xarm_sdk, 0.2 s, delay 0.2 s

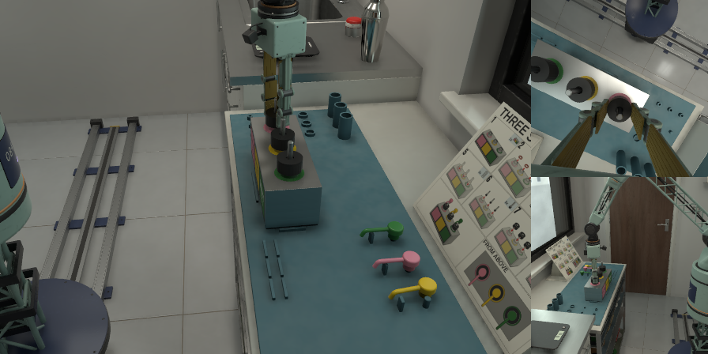R 770 -99 163, 0 0 -100, -13 99 0, 54. Base. Camera 413 -1088 716, 26 77 -58, 95 -31 0
arm.set_servo_cartesian([769.8, -98.9, 163.0, -180.0, 0.1, -172.6])
arm.set_gripper_position(263)
base.move(0.0, 0.0, 0.0)

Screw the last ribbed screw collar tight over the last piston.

arm.set_servo_cartesian([770.0, -98.2, 163.2, -180.2, 0.1, -172.5])
arm.set_gripper_position(312)
base.move(0.0, 0.2, 0.0)
